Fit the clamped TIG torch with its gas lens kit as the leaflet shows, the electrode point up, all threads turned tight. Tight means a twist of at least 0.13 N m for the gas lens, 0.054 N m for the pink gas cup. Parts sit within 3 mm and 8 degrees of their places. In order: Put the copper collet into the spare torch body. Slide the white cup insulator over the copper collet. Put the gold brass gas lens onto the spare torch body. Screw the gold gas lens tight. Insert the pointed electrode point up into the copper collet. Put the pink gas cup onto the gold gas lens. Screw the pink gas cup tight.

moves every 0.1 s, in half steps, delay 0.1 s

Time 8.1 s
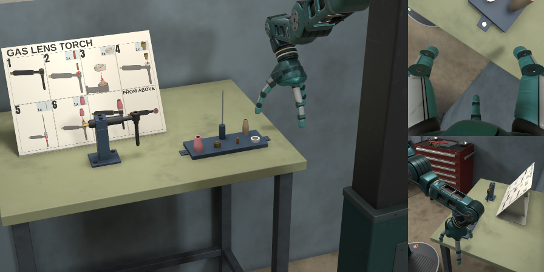C527 R559707692500600500463500593148t500416653i573542653m427542653e566625649

hold
R500496500e500496500
R500486500e500488500
R500482500e500482500
R500488500e500484500
Re500494500
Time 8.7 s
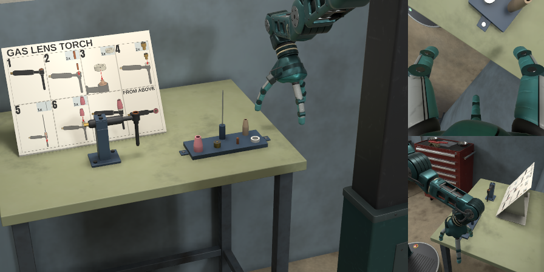C527 R559704692500600500463500593148t500416653i573542653m427542653e566622649

R500498500
hold
hold
hold
hold
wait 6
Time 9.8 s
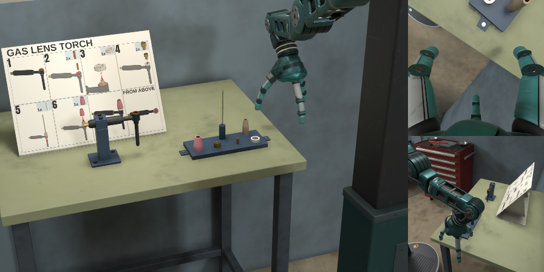C527 R559704692500600500463500593148t500416653i573542653m427542653e566622648

hold
R499500504501496501500t500503500i497498500m503498500
R497502508504492504500t500509500i493496500m507496500
R493502513508486509500t500512500i490494500m510494500
R491502517510480510500t500510500i491495500m509495500
R490500518513474510500t500508500i491495500m509495500
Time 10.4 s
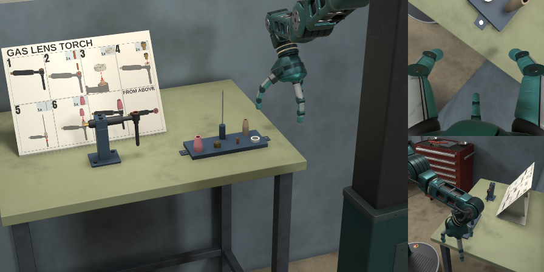C527 R558704694495600504456494590131t500426653i564537653m436537653e567624647

R487498518514470512500t500505500i491495500m509495500
R488496514511468512500t500505500i491495500m509495500
R490494513511466509500t500506500i491495500m509495500
R491492508511466509500t500507500i491495500m509495500
R493492504510466507500t500508500i490494500m510494500
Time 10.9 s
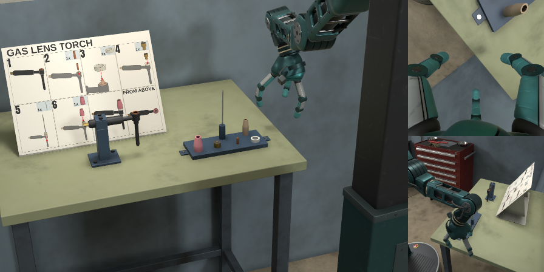C527 R554703699483598512433480571105t500436653i551530653m449530653e567630642

R496490501511466506500t500508500i490494500m510494500
R497488497510466504500t500508500i490494498m510494498
R500486494508466503500t500508500i490494493m510494493
R500484492507466502500t500508500i490494488m510494488
R503484486508464500500t500510499i489494486m511494486
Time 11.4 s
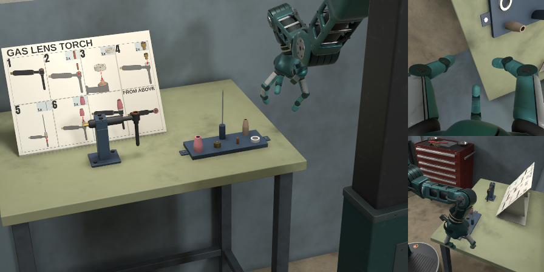C527 R553700698474596513415471544073t500448653i536521649m464521649e569638635

R506482483507464499500t500512493i490494490m510494490
R509482480506466497500t500512488i491495495m509495495
R510480479506466497500t500512485i492495498m508495498
R513480473506464494500t500511490i495497499m505497499
R516478471504464493500t500509495i495497500m505497500
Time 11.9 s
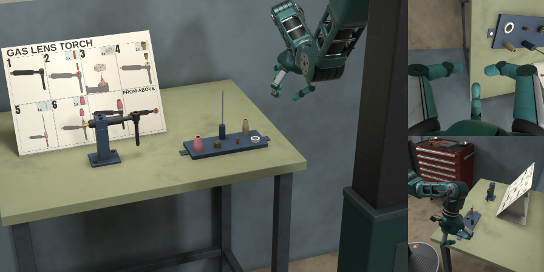C527 R556695693472595510405471511038t500467639i521512637m479512637e570644627

R519478468503466492500t500507499i496498500m504498500
R522476465502466490500t500505499
R525476462503466489500t500504500
R528474460502468487500t500506500
R531472457500468486500t500503499i497498498m503498498
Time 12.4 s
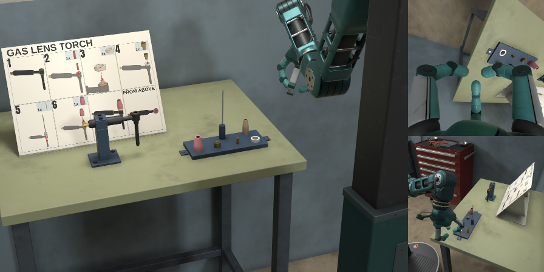C527 R562688683479598505404480479025t500476636i517510636m483510636e572650617

R533470454500468486500t500501500i499500500m501500500
R535470450500468483500t500501499i497498499m503498499
R538470450500470483500t500505498i494497497m506497497
R535470453499474484500t500502501i501501501m499501501
R532474458497478486500t500500501
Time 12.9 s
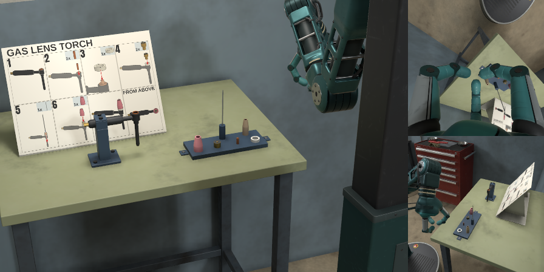C527 R572680670492600502413494451015t500482635i513507634m487507634e575655607

R525482468497484489500
R516488479499490493500
R507494490499494496500
hold
R500500500500500500500
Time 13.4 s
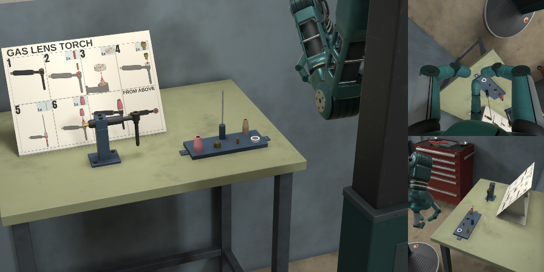C527 R577676663500600500419500442021t500480636i516509637m484509637e576656601

hold
B500500501
B502500508
B506500523
R497500503 B510500539
R496502504 B514501553
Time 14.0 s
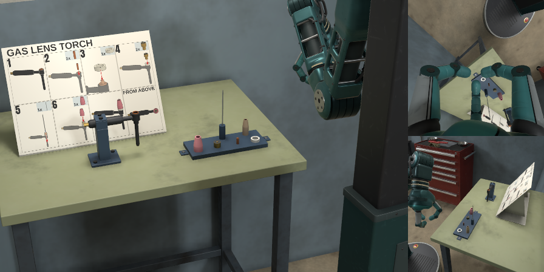C527 R574676664500600500420500439022t500480636i516509637m484509637e575656602

B516501562
R496502501 B518501567
B518501568
B517501566
B515501559
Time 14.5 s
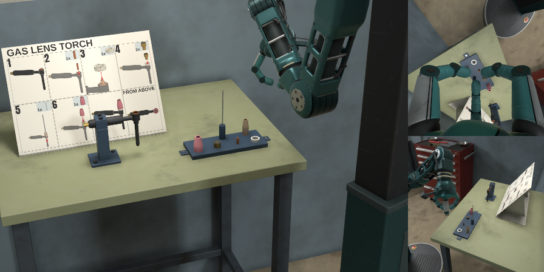C527 R546676666500600500437500423022t500480636i516509637m484509637e562656605

B513501548
B509500535
B505500519
R504498501
R506498500
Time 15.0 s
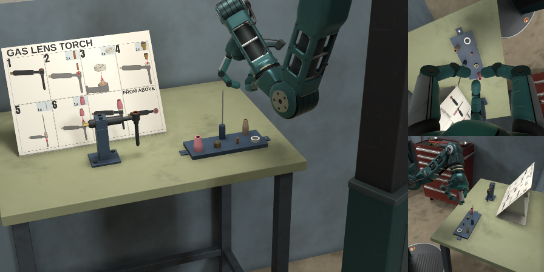C527 R526676662500600500450500413022t500480636i516509637m484509637e552656605

hold
hold
hold
hold
hold
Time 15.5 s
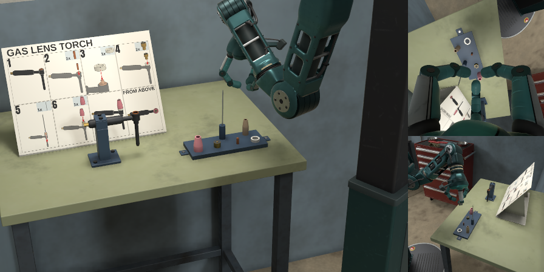C527 R527676662500600500450500413022t500480636i516509637m484509637e552656605

hold
R502508499500496500500
R502520499500488500500
R498532501501480502500
R494542502503474501500
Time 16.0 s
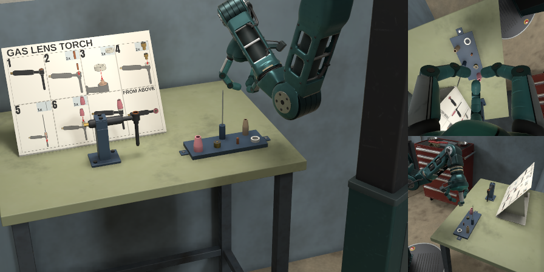C527 R527678662500600500454500411022t500480636i516509637m484509637e553657604

R495550504503468501500
R494554506503464501500
R492556507503464501500
R492556507503464501500
R492554507503464501500
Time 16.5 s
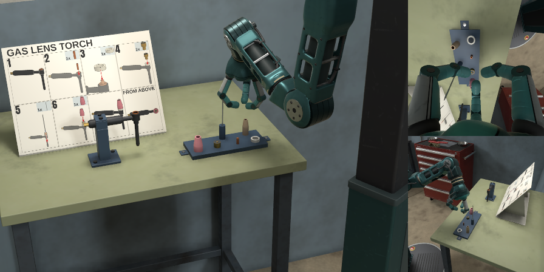C527 R525692664499600501482501402022t500480636i516509637m484509637e560659597

R490554508503464503500
R492552507503464503500
R492548507503466501500
R494540506503472501500
R496530506501480502500
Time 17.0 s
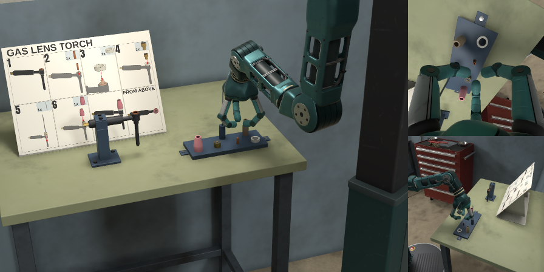C527 R523706666498600502516503401022t500480636i516509637m484509637e563659593

R497520503501486502500
R497512503503490501500
R498508501500494500500
R500504500
R500502500
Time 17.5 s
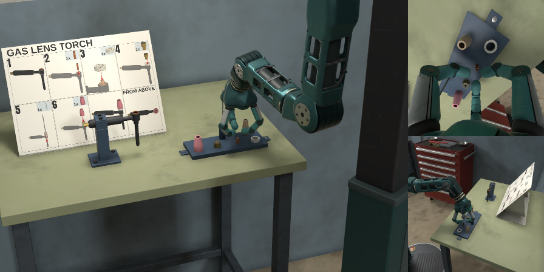C527 R522712667496600503529503404022t500480636i516509637m484509637e564659592

hold
hold
hold
hold
R500510500t500502499i498499499m502499499
R500518500t500504498i495497497m505497497
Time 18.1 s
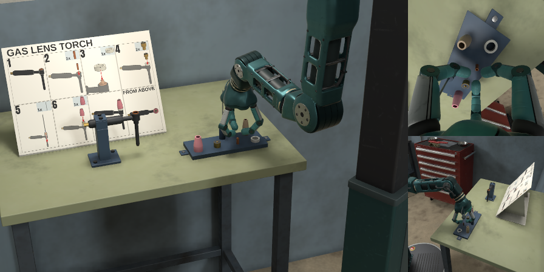C527 R522712667496600502529503404022t500480636i516509637m484509637e564659592

R500522500t500502499i498499499m502499499
R500524500t500503499i496498498m504498498
R499520503t500499502i502501502m498501502
R500514500
R500508500t500499501
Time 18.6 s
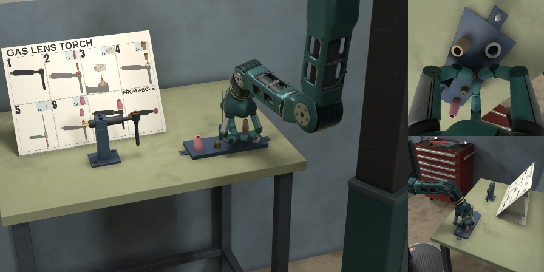C527 R522718667497600502529503404015t500483636i513508635m487508635e564659593

R500506500
hold
R500500500
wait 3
Rt500505500i495497500m505497500
hold
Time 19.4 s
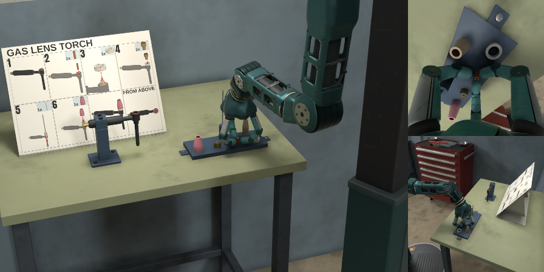C527 R522719667496600502529503404018t500483636i515509637m485509637e564659592

Rt500505500
Rt500504500i495497499m505497499
Rt500504500i495497500m505497500
Rt500504500i498499500
Rt500501498i497498497m503499497
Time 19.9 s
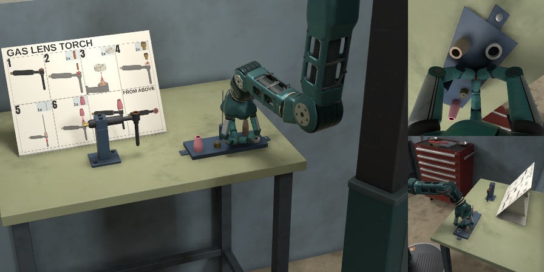C527 R522719667496600502529503404004t500490637i509505638m491505638e564659592

Rt500503496i494496494m506497494
Rt500505495i491495492m508495492
hold
R498492501m507496495
R498478501
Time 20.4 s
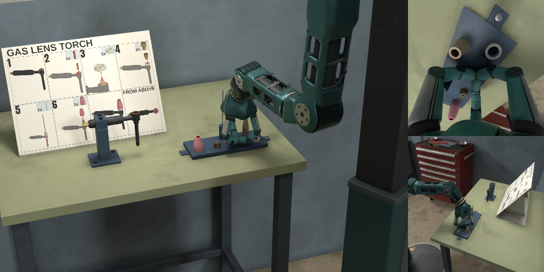C527 R522719667497600502529503404003t500490635i509505636m492505636e564659592

R498458501
R498438501
R499420496
R497406492
R494402489
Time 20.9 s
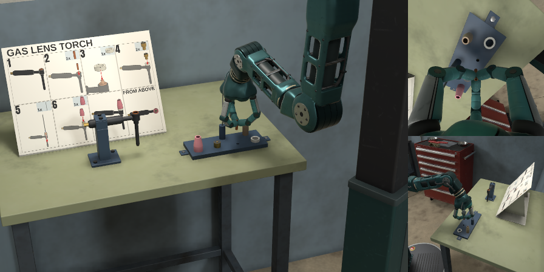C527 R522703666496600503529504404002t500490635i508505636m492505636e563659593

R493412486
R484428485
R473444484
R453460487
R426472490
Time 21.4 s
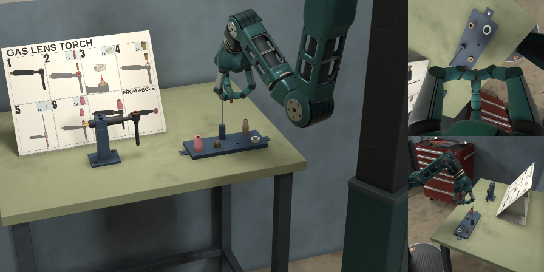C527 R517682662496600503529504404002t500490635i508505636m492505636e559658598

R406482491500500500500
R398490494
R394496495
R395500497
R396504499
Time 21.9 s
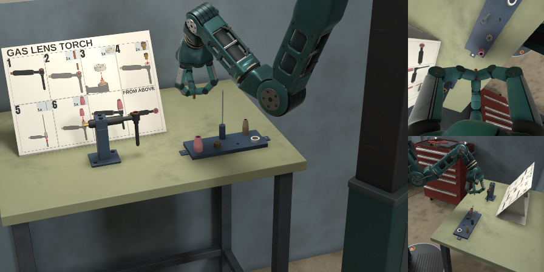C527 R490679661497600503529504404002t500490635i508505636m492505636e545655606

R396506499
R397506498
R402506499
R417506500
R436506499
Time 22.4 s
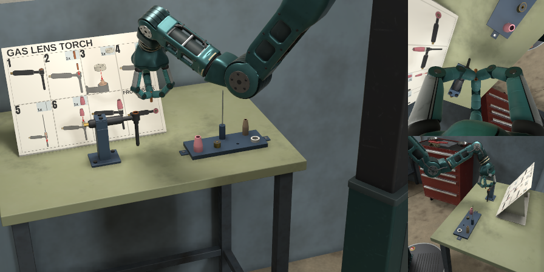C527 R460681660497600503529503404002t500490635i508505636m492505636e523643612

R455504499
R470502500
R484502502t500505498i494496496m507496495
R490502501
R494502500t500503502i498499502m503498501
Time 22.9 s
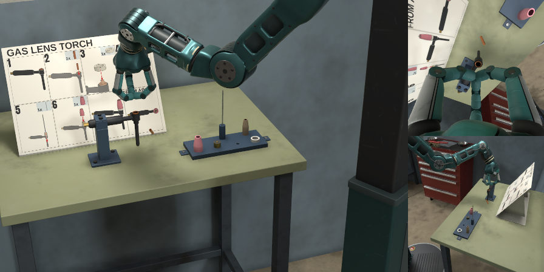C527 R453682660497600503529504404000t500491635i506504635m493504635e517639613

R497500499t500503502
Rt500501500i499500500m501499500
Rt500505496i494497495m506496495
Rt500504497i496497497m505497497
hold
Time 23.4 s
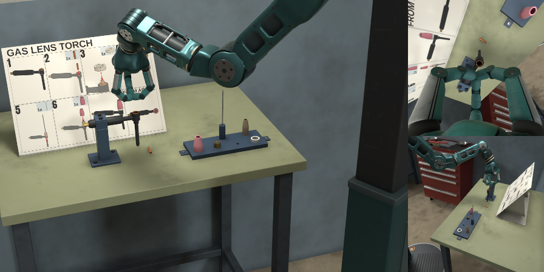C527 R452682660496600503529504404000t500492637i507504636m493504637e517639613

hold
Rt500503498i496498498m504498497
Rt500494505i503502505m496502505
Rt500475515i525514517m475514517
Rt500451519i547527519m453527518
Rt500440511i560535509m448530512
Rt500450501i541524501m457525501
Rt500470496i524514496m473516496
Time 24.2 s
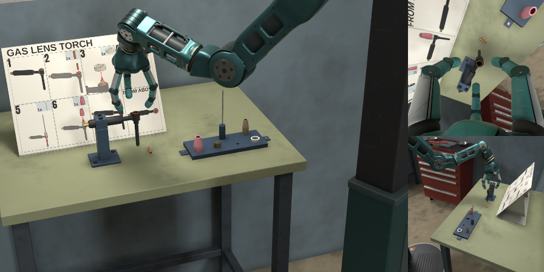C527 R452682660496600503529504404090t500447657i547527657m454526657e517639613

Rt500485497i510506497m486508496
hold
Ri503502499
Rt500506500i499499499m502499499
R502500499i497498500m504498500
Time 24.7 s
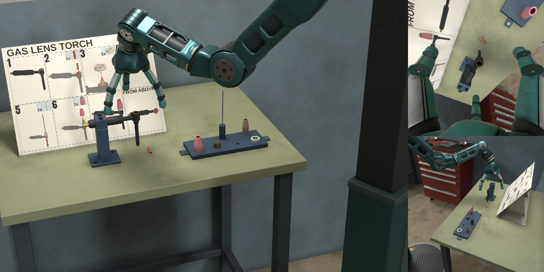C527 R452682660496600503529504404148t500415653i572542653m427542653e517639613

R504500499i496498500
R506500498t500503500i496498500m503498500
R508500497503500501500t500502499i496498499m503498499
R509500495
R511500494503500501500t500502500i496498500m503498500
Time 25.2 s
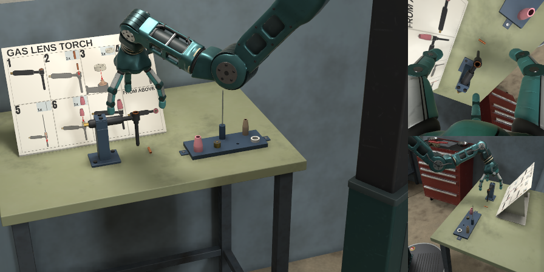C527 R453682660496600504529505404136t500424653i566538653m434538653e518640612

R513500495503500501500t500503500i495497500m504498500
R513502495503500503500t500503500i495497500m504497500
R514502493t500503500i495497500m504498500
R518504491503500503500t500503500i495497500m504498500
R519506493505500502500t500503500i495497500m504498500
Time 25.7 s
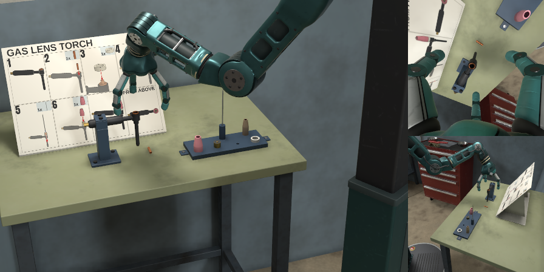C527 R457682658494600506529508405124t500428653i559534652m439535653e522644610

R519510493505500502500t500503500i495497500m504498500
R517510494504500505500t500503500i495497500m504498500
R517512494504500505500t500504500i495497500m504498500
R517516494506502504500t500504500i495497500m504498500
R515518495508502504500t500504500i495497500m504497500
